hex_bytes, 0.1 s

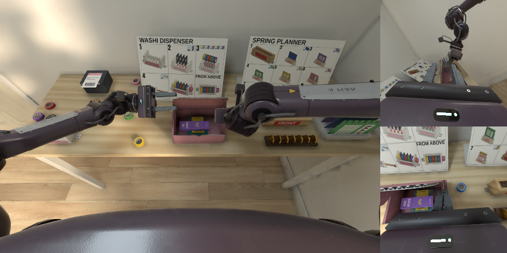R 138 487 396, -1 69 72, 100 0 1, 2. L -59 408 378, 99 -15 -8, 2 54 -84, 36. Base. Head 0 56. Camera 639, 0 83 56, 100 0 0

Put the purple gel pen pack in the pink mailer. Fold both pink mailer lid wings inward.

7FD803806800800800D1B8027FC812800800800FFF800800800800800
